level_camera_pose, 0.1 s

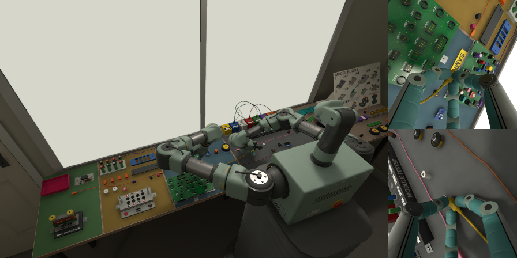R 349 1083 987, 54 76 37, -62 66 -42, 14, tips 0 -15 147, 14 5 146, -14 6 146. L -39 964 821, -50 87 4, -86 -50 7, 5, tips 0 8 143, 11 -4 144, -11 -4 144. Base. Camera 1099, -1 67 74, 100 2 0
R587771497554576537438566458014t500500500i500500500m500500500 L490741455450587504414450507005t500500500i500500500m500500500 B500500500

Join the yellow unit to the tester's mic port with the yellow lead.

R588771497554576537437566458000t500513493i482492490m518492490 L490741455450587504414450507000i482501491m518502491
